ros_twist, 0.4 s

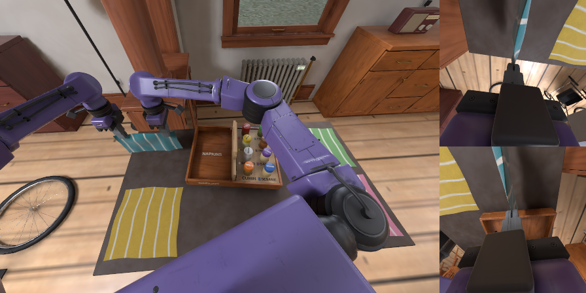R 562 3 181, -1 0 -100, 92 -38 -1, 2. L 629 168 179, -1 1 -100, -92 38 1, 2. Base. Head -25 55. Camera 116 -30 641, 52 -24 -82, -42 -91 0

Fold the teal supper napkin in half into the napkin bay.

right_twist: {linear: {x: 0.005, y: -0.058, z: 0.011}, angular: {x: 0.00, y: 0.00, z: 0.27}}
right_gripper: {position: 0.003}
left_twist: {linear: {x: -0.042, y: -0.044, z: 0.010}, angular: {x: 0.00, y: 0.00, z: 0.28}}
left_gripper: {position: 0.003}
cmd_vel: {linear: {x: 0.000, y: 0.000}, angular: {z: 0.000}}
head: {pan: 0.00, tilt: 0.00}
